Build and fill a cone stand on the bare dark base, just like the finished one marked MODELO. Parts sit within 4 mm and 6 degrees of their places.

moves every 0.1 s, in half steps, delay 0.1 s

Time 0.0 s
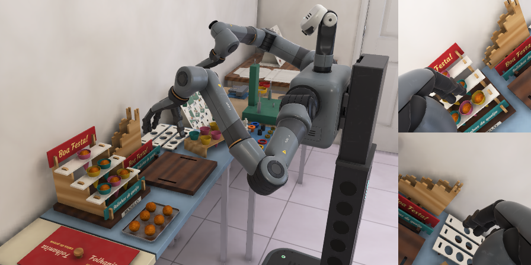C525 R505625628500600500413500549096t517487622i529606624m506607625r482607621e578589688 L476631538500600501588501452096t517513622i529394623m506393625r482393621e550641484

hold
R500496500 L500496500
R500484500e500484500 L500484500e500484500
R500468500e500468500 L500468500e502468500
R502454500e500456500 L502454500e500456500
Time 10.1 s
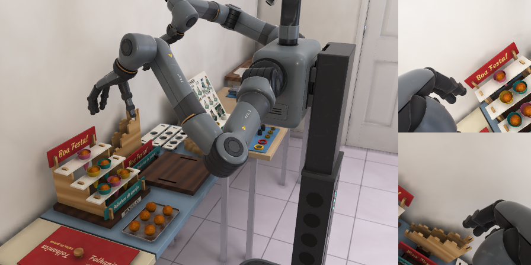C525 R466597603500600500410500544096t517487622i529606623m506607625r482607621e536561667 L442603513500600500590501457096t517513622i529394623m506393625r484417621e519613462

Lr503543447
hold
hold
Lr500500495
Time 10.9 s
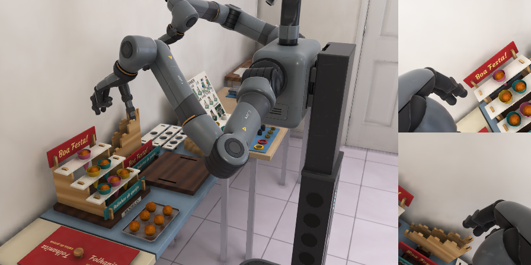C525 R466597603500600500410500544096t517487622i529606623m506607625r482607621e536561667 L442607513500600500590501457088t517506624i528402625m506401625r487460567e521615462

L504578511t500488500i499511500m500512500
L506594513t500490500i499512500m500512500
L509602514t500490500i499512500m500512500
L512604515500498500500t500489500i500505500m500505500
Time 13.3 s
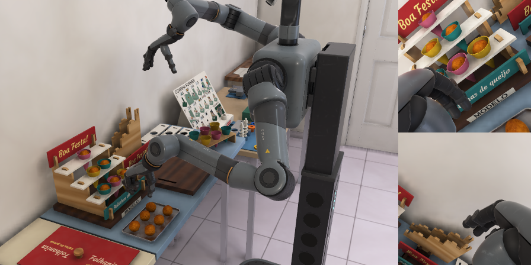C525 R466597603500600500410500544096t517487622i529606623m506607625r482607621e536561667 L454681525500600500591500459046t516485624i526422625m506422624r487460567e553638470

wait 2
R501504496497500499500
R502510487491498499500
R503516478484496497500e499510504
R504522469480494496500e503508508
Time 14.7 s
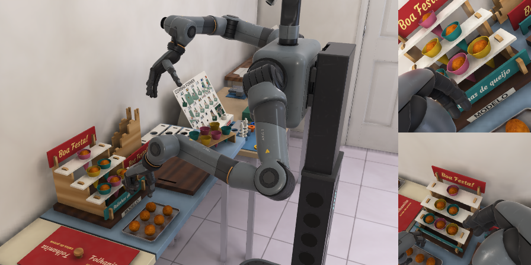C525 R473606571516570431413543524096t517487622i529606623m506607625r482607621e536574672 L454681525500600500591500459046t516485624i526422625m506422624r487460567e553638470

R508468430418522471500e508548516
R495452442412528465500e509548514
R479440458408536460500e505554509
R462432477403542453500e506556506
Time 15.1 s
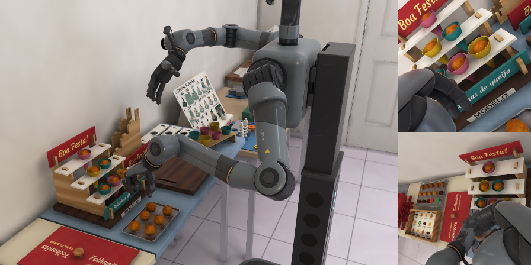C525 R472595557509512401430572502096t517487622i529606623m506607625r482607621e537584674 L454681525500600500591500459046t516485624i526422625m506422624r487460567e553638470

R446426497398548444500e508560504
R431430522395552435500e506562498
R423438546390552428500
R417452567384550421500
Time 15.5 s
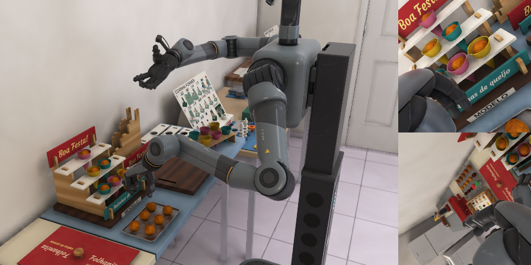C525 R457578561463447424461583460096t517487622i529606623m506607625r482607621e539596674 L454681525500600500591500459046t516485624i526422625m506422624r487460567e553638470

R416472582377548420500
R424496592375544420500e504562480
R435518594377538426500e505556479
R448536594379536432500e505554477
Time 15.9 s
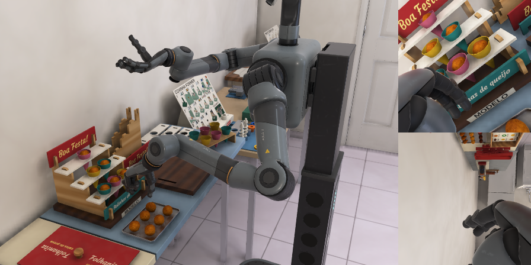C525 R439576582415447498478538410096t517487622i529606623m506607625r482607621e539609670 L454681525500600500591500459046t516485624i526422625m506422624r487460567e553638470

R461554590379536438500e506552475
R473570581383536443500e509550476
R483578574388538450500e508546474
R495588565393540454500e508544474
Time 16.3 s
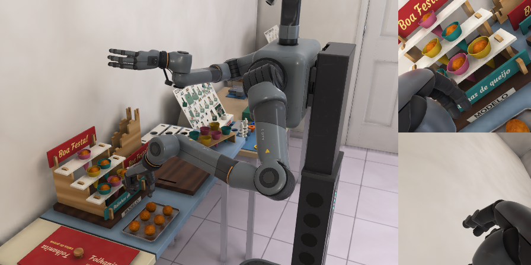C525 R432592602411507544456471415096t517487622i529606623m506607625r482607621e541619665 L454681525500600500591500459046t516485624i526422625m506422624r487460567e553638470

R504588556399542459500e510542473
R512588547405542463500e510538473
R519584538415544468500e511534475
R525580529425544473500e509530476
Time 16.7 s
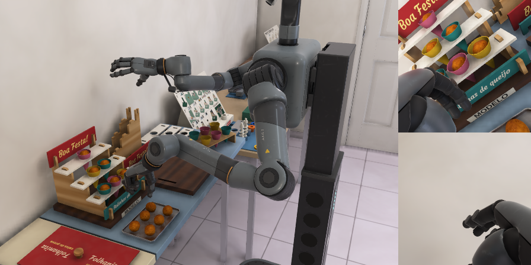C525 R435613612435562543424444466096t517487622i529606623m506607625r482607621e543627660 L454681525500600500591500459046t516485624i526422625m506422624r487460567e553638470

R527572523435542476500e507528478
R527564518443538477500e508524480
R527554512453536480500e507520483
R525546511461532484500e506516485
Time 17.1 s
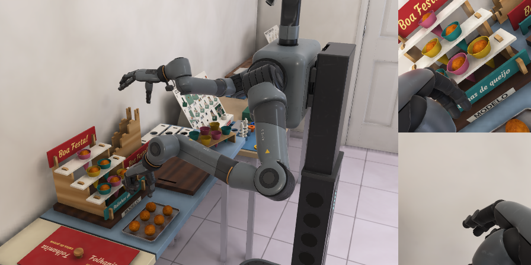C525 R441628616457587526413453513096t517487622i529606623m506607625r482607621e545633656 L454681525500600500591500459046t516485624i526422625m506422624r487460567e553638470

R522538507468526488500e506514487
R518530504477522489500e505510490
R514520504485516493500e502506493
R509512501490510495500e502504495
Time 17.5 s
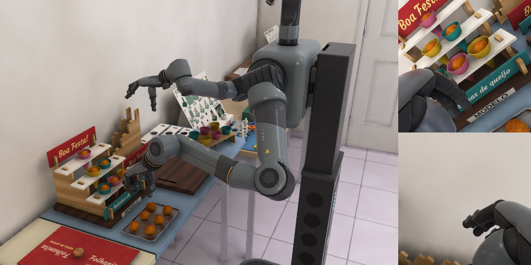C525 R446635616468593515414464536096t517487622i529606623m506607625r482607621e546635654 L454681525500600500591500459046t516485624i526422625m506422624r487460567e553638470

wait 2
R500500500
R500500500
Rt500501500i500499500m500499500r500499500
R493510504t500506502i499494501m500493500r501493500
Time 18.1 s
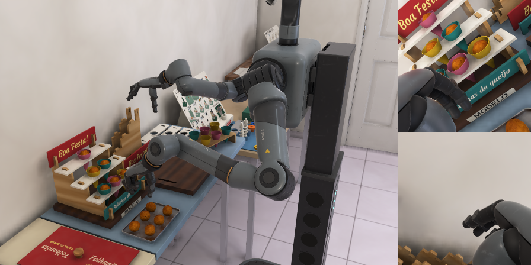C525 R446636616469594514414466538096t517487622i529606624m506607625r482607621e547635653 L454681525500600500591500459046t516485624i526422625m506422624r487460567e553638470

R482522508t500511502i499489501m500488500r501488500
R467542516t500515501i499486501m500488500r501489500
R452558521t500512500i499488500m500488500r501488500
R443570526t500509499i499489500m500488500r501488500
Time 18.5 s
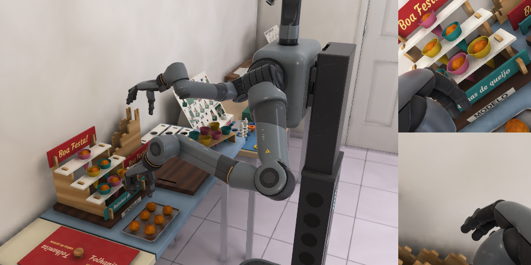C525 R441642619469594514414466538075t517501624i528592625m506594625r483594621e546636653 L454681525500600500591500459046t516485624i526422625m506422624r487460567e553638470

R441572527501500502500t500510500i499489500m500488500r501488500
R448568526t500513500i499488500m500488500r501488500e487492494
R457558521t500512500i499488500m500488500r501488500
R468540517t500510500i499488500m500488500r501488500
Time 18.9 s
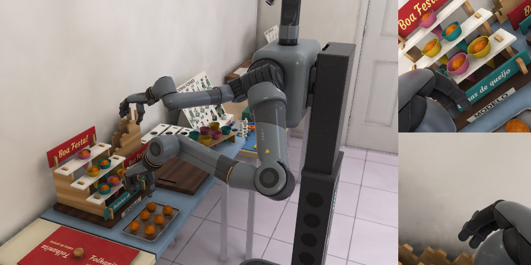C525 R429657624469594514414466538047t517515624i526577625m506579625r485578621e544634651 L454681525500600500591500459046t516485624i526422625m506422624r487460567e553638470

R481528511t500509500m500488500r501489500
R489516506t500509500i499494500m500495500r500494500
Rt500499500i500498500m500499500r500496500
Rt501510498i499491498m500496499
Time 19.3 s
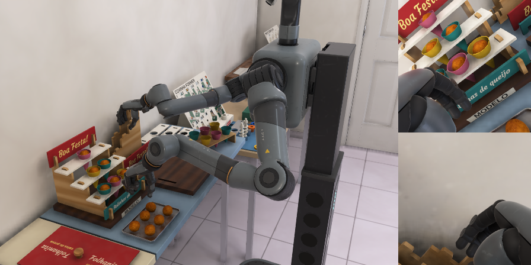C525 R425663626469594514414466538025t517526624i525566625m506567625r486566621e543634650 L454681525500600500591500459046t516485624i526422625m506422624r487460567e553638470

Rt500503500i500498500m500497500
Rt500508498i500495499m500497499
R498508501t499499500i500503500m500501500
R494522502i500503500m500501500
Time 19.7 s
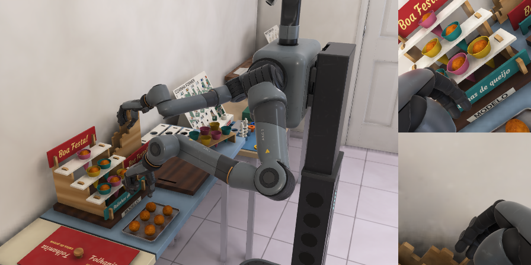C525 R425663626468594514414465538015t517531623i525561624m506564624r486565621e543634649 L454681525500600500591500459046t516485624i526422625m506422624r487460567e553638470

R492538501
R490550501t500499501
R494554502
R498550501
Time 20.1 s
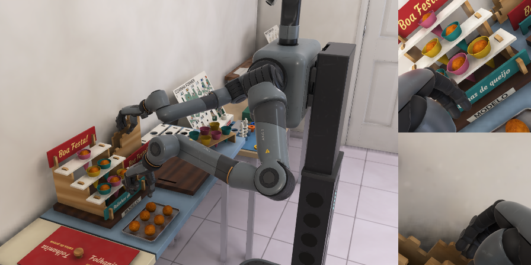C525 R423671627469594514414466538019t517529623i525565624m506565624r486565621e543635646 L454681525500600500591500459046t516485624i526422625m506422624r487460567e553638470

R500538500
R501526502t500502500r500498500
R504514499t500504500i500496500m500496500r500496500
R506506498t500504500
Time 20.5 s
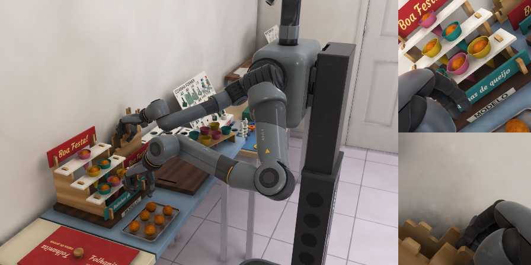C525 R423679627469594514414466538018t517530624i525565624m506565624r486564621e543637645 L454681525500600500591500459046t516485624i526422625m506422624r487460567e553638470

R506500498t500501500i500498500m500499500
Rt501511497i500496499m500498499
Rt500501500i500501500m500500501
Rt500504499i500499500m500499500r500496500
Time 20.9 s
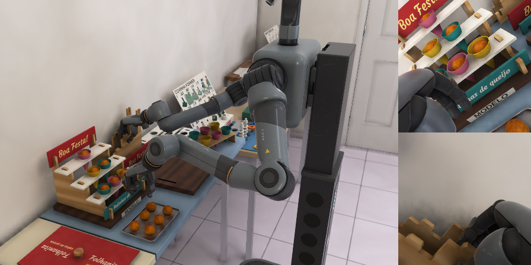C525 R424679626468594514414465538008t517536623i525560624m506561624r486561621e544637645 L454681525500600500591500459046t516485624i526422625m506422624r487460567e553638470

R500500500t502516494i499490497m500495498
Rt504530486i499482493m500491496r500494498
Rt505533483i498481492m500491496r501492497
Rt505532483i498481492m500491496
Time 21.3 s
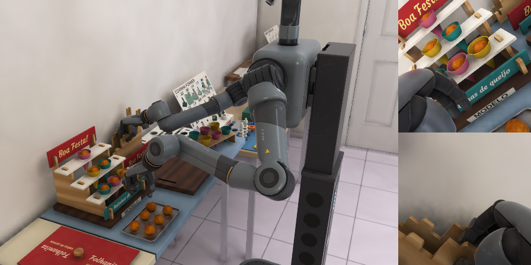C525 R424679626469594514414466538004t517539622i525559624m506559624r486559621e544637645 L454681525500600500591500459046t516485624i526422625m506422624r487460567e553638470

Rt505532483i498480491m500491496
hold
Rm500491496
hold
hold
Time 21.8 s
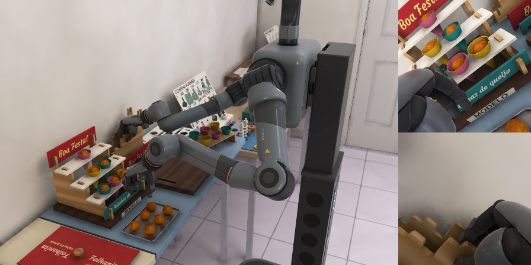C525 R424679626469594514414466538003t517539622i525559624m506559623r486558621e544637645 L454681525500600500591500459046t516485624i526422625m506422624r487460567e553638470

R502488499
R506474498e500496513
R508462497e500494517
R508454497
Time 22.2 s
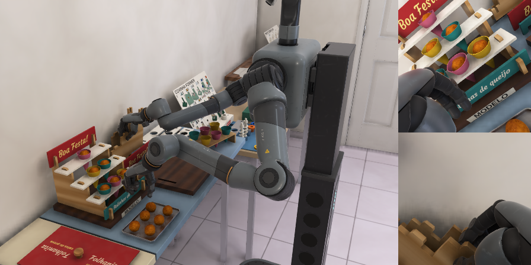C525 R425675626469594514414466538003t517539622i525559624m506558623r487557621e544636647 L454682525500600500591500459046t516485624i526422625m506422624r487460567e553638470

R507452496
R506456498502498499500
R509458495503490497500
R513456487502480495500
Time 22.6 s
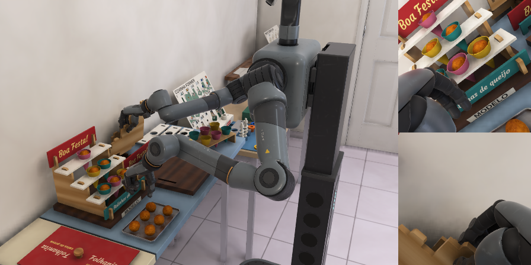C525 R426666625469594514413466535003t518539622i525559624m506558623r487557621e544635650 L454681525500600500591500459046t516485624i526422625m506422624r487460567e553638470

R520456478502470495500
R526458472504466492500
R533462466504464492500e509484537
R535466460504464492500
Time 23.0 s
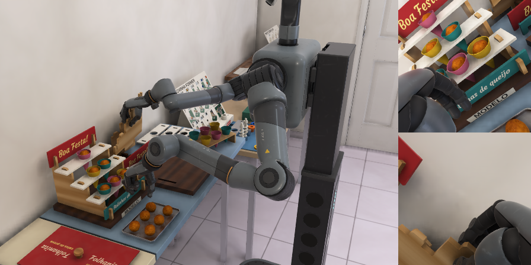C525 R432657619471595509405470512003t518539622i525559624m506558623r487556621e546633657 L454681525500600500591500459046t516485624i526422625m506422624r487460567e553638470

R536474456503464490500
R537478455503464490500
R537484453503464490500
R537490453503464490500
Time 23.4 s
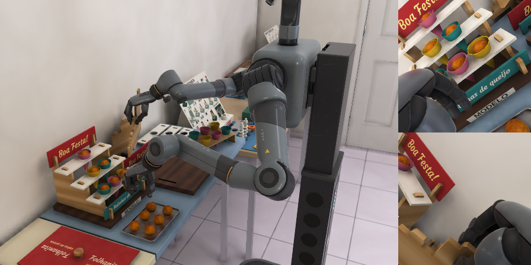C525 R440653609475597504404476486003t518539622i525559624m506558623r487556621e547630662 L454681525500600500591500459046t516485624i526422625m506422624r487460567e553638470

R538494451503464490500
R538498451504464492500
R538504451504464492500
R536508452503464490500
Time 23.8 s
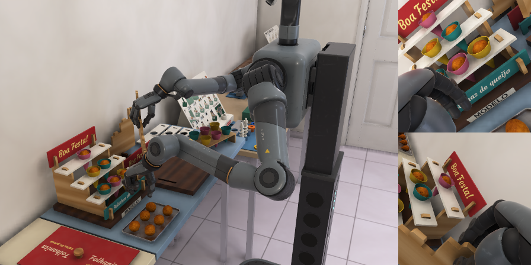C525 R448653599481598501410483460003t518539622i525559624m506558623r487556621e547628664 L454681525500600500591500459046t516485624i526422625m506422624r487460567e553638470

R534512452503464490500e487480506
R534516452503464490500
R532518453504464492500
R532520451504462492500
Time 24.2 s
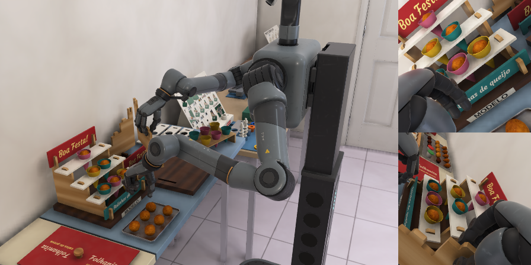C525 R456656588487599499423490437003t518539622i525559624m506558623r487556621e545625665 L454681525500600500591500459046t516485624i526422625m506422624r487460567e553638470

R531524454503464490500
R531528454503464490500
R529530456504464492500
R526530459504466492500
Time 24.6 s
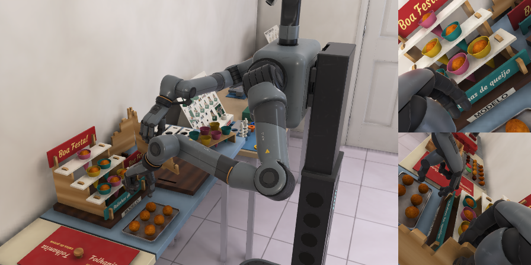C525 R462663578494600500443496418003t518539622i525559624m506558623r487556621e541622662 L454681525500600500591500459046t516485624i526422625m506422624r487460567e553638470

R522528465502470493500
R517522471502476495500
R514518478502482495500
R510512486501488497500
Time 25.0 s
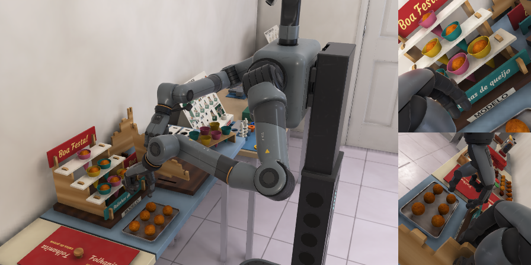C525 R466668572499600501460501409003t518539622i525559624m506558623r487556621e537622658 L454681525500600500591500459046t516485624i526422625m506422624r487460567e553638470

R506506492499494498500
R502502499500498500500
hold
Rt503532482i498479490m500493497r500496499
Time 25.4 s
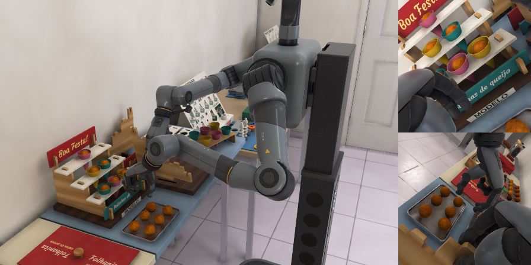C525 R467669571499600501462501407003t518539622i525559624m506558623r487556621e537622657 L454681525500600500591500459046t516485624i526422625m506422624r487460567e553638470

hold
R499508509502494493500
R497520522504486486500t504532483r500494498
R496522520502486489500
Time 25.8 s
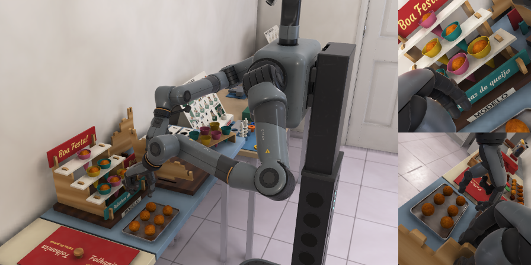C525 R467671573504600503467504406003t517539622i525559624m506558623r487557621e536621656 L454681525500600500591500459046t516485624i526422625m506422624r487460567e553638470

R499520509
R503516501
R502512499
R499506498
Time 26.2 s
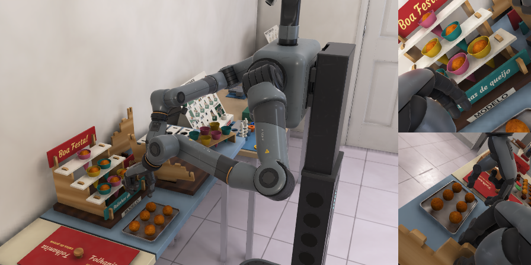C525 R467675574506600503470505405003t517539622i525559624m506558623r487557621e536622655 L454681525500600500591500459046t516485624i526422625m506422624r487460567e553638470

R498504494
R497502492
R497500492
R501498502494500502500
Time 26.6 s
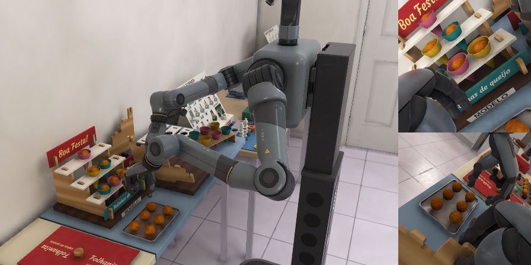C525 R466676573506600503470505405003t517539622i525559624m506558623r487557621e535622653 L454681525500600500591500459046t516485624i526422625m506422624r487460567e553638470

R507496514486500507500
R510498524480500509500
R514500527479500512500
R515504525481502511500
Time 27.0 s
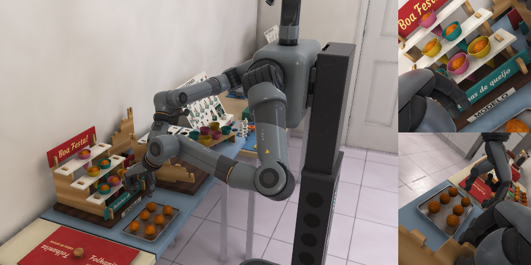C525 R468676577500600491470491405003t517539622i525559624m506558623r487557621e542626660 L454681525500600500591500459046t516485624i526422625m506422624r487460567e553638470

R513506521483502512500
R510506511488500508500
R506502504495500504500
hold
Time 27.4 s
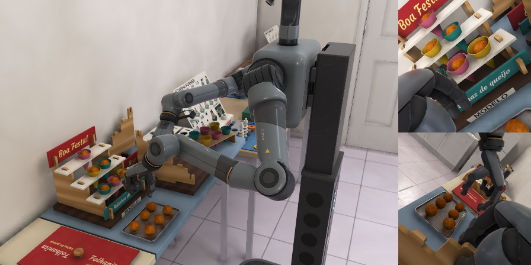C525 R470677579494598482470481407003t517539622i525559624m506558623r487557621e549630664 L454681525500600500591500459046t516485624i526422625m506422624r487460567e553638470

hold
R501506502
R501510502498500501500
R503512501
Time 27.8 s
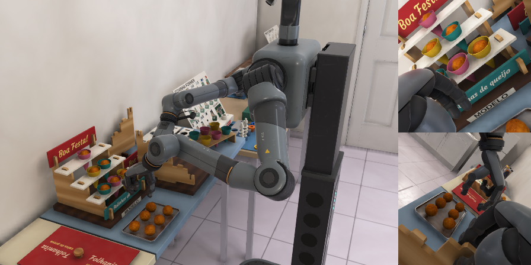C525 R470678579494598481470480407003t517539622i525559624m506558623r487557621e549630664 L454681525500600500591500459046t516485624i526422625m506422624r487460567e553638470

R503512501499502503500t503525489i499484494m500495498r500495498
Rt501509497i500494498m500498499r500498499
Rt500499500i500501500m500501500r500501500
Ri500501500r500502500
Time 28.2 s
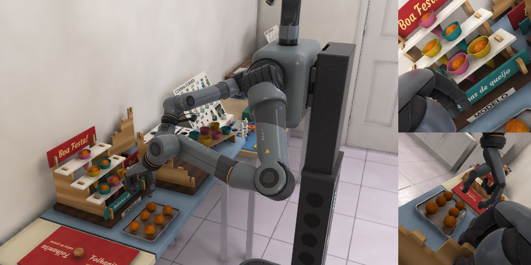C525 R470680579492598481469480407005t517537623i525560624m506559624r487557621e550631664 L454681525500600500591500459046t516485624i526422625m506422624r487460567e553638470

Rt500499500i500502500m500502500r500502500
Rt500499500i500502500m500503500r500503500
Rt500493500i501505500m500506500r499507500
Rt500492500i501506500r499507500
Rm500503501
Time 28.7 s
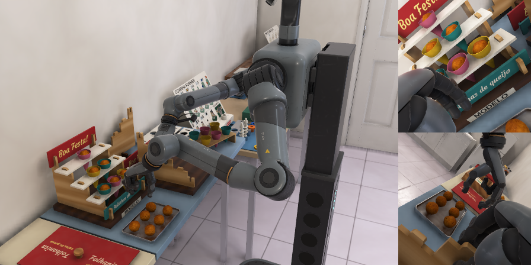C525 R470680579492598481469480407015t517533623i525564624m506564624r486563621e550631664 L454681525500600500591500459046t516485624i526422625m506422624r487460567e553638470

Rt500497501i500500501
hold
hold
hold
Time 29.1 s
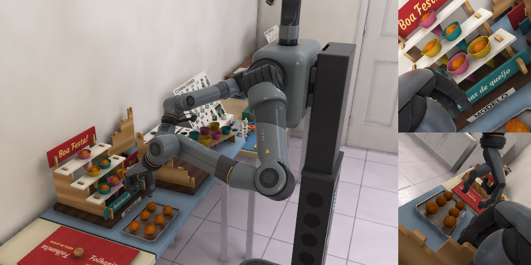C525 R470680579492598481469480407021t517528624i525566625m506566625r486566621e550631664 L454681525500600500591500459046t516485624i526422625m506422624r487460567e553638470

hold
R500484500
R500470500
R500460500e491480511
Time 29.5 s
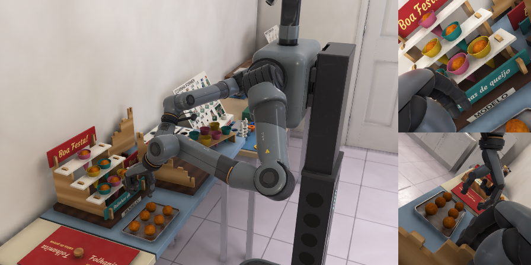C525 R470676580492598481469480407021t517528624i525566625m506566625r486566621e550630665 L454681525500600500591500459046t516485624i526422625m506422624r487460567e553638470

R500456500t500501500i500499500m500499500r500499500
R500456500500506500500
R501456502498512501500
R500448506497520503500
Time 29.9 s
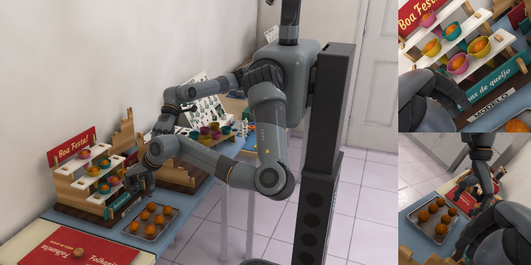C525 R470667580491598481465479409019t517529624i525565625m506565625r486565621e549627668 L454682525500600500591500459046t516485624i526422625m506422624r487460567e553638470

R498440511498528505500
R494438519498534505500
R488440527498536505500
R481446536498538505500
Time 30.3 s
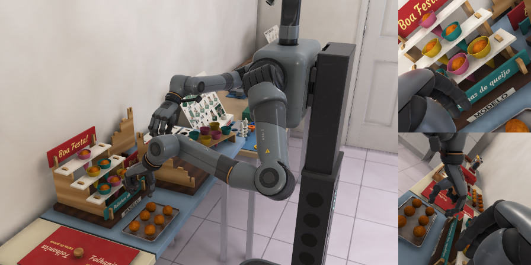C525 R468654584483597482445476420019t517529624i525565625m506565625r486565621e554627672 L454681525500600500591500459046t516485624i526422625m506422624r487460567e553638470

R473456543498538505500
R466470550498536505500
R461482554498536507500
R457492553498536507500
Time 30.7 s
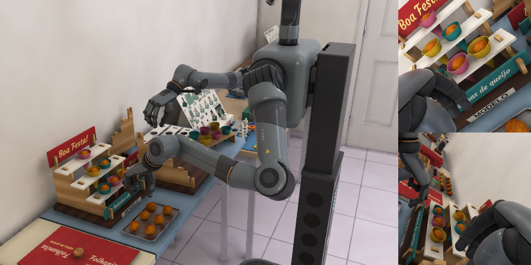C525 R461647594475596486427471438019t517529624i525565625m506565625r486565621e557629672 L454681525500600500591500459046t516485624i526422625m506422624r487460567e553638470

R454500552498536505500
R454508550498536505500
R451512547498536507500
R450516545498538507500
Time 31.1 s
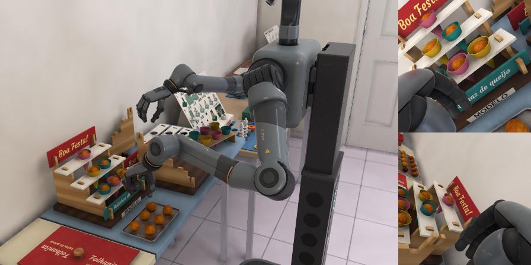C525 R451648605468594492414467460019t517529624i525565625m506565625r486565621e558634668 L454681525500600500591500459046t516485624i526422625m506422624r487460567e553638470

R449520543498538505500
R449524543498536505500
R449524541498536507500
R447524537498536507500
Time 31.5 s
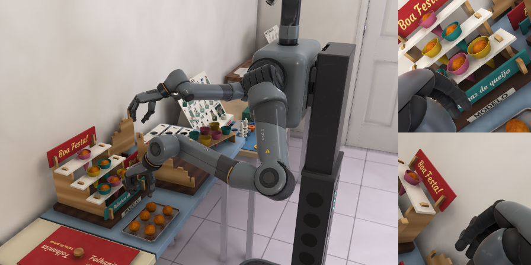C525 R439652615463593499408463486019t517529624i525565625m506565625r486565621e556639660 L454681525500600500591500459046t516485624i526422625m506422624r487460567e553638470

R447528535498536507500
R447530535498538507500
R448532533498538505500e469494464
R448530528499534504500e460476482
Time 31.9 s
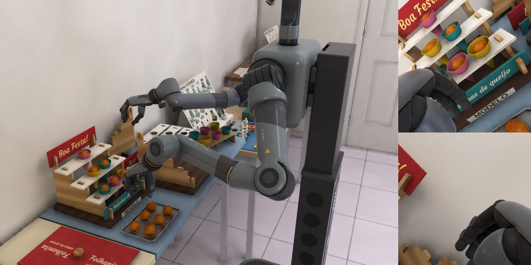C525 R428658623460591508409459512019t517529624i525565625m506565625r486565621e551640651 L454681525500600500591500459046t516485624i526422625m506422624r487460567e553638470

R450528528500532506500e456468488
R457524523498530505500e462476477
R465520521498524505500
R477514512499516504500
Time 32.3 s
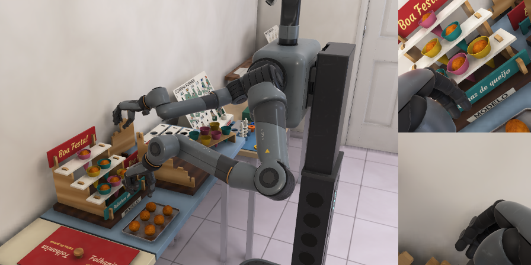C525 R418664628460590516416457532019t517529624i525565625m506565625r486565621e543635646 L454681525500600500591500459046t516485624i526422625m506422624r487460567e553638470

R486510507501510502500
R492506503500506500500
hold
hold
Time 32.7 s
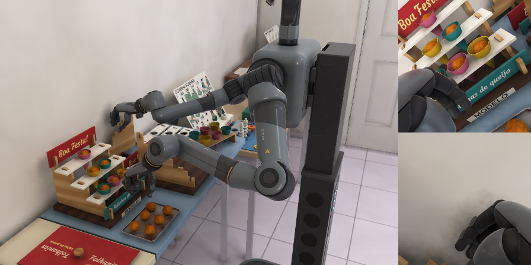C525 R416665629460590518418456536019t517529624i525565625m506565625r486565621e541634644 L454681525500600500591500459046t516485624i526422625m506422624r487460567e553638470

hold
R495508504501504502500
R490518508501508504500
R486532509502510506500
R486542509502510506500
